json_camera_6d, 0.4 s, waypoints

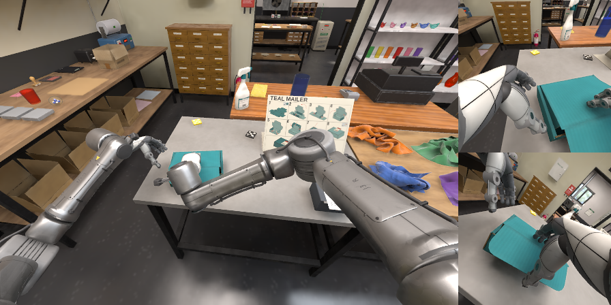R -152 84 727, -2 53 85, -6 -85 53, 92, tips 10 -4 134, 25 105 136, 6 104 136, -11 107 131. L -293 16 773, 53 62 58, 12 62 -78, 89, tips 10 2 134, 25 -104 135, 6 -104 135, -11 -104 132. Base. Head 3 42. Camera 664, 0 -74 -68
{"right": {"position": [-0.152, 0.084, 0.727], "rotation": [-0.998, 0.037, -0.047, -0.056, -0.845, 0.531], "gripper": 0.092, "thumb": [0.010, -0.004, 0.134], "index": [0.025, 0.105, 0.136], "middle": [0.006, 0.104, 0.136], "ring": [-0.011, 0.107, 0.131]}, "left": {"position": [-0.293, 0.016, 0.773], "rotation": [0.839, -0.480, -0.256, 0.119, 0.621, -0.775], "gripper": 0.089, "thumb": [0.010, 0.002, 0.134], "index": [0.025, -0.104, 0.135], "middle": [0.006, -0.104, 0.135], "ring": [-0.011, -0.104, 0.132]}, "base": [0.000, 0.000, 0.000], "head": [0.051, 0.740]}

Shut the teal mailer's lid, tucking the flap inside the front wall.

{"right": {"position": [-0.152, 0.085, 0.726], "rotation": [-0.998, 0.034, -0.049, -0.055, -0.843, 0.536], "gripper": 0.093, "thumb": [0.010, -0.004, 0.134], "index": [0.025, 0.105, 0.136], "middle": [0.006, 0.105, 0.135], "ring": [-0.011, 0.106, 0.131]}, "left": {"position": [-0.292, 0.017, 0.772], "rotation": [0.839, -0.480, -0.256, 0.119, 0.621, -0.775], "gripper": 0.090, "thumb": [0.010, 0.002, 0.134], "index": [0.025, -0.104, 0.135], "middle": [0.006, -0.104, 0.135], "ring": [-0.011, -0.104, 0.132]}, "base": [0.000, 0.000, 0.000], "head": [0.051, 0.740]}
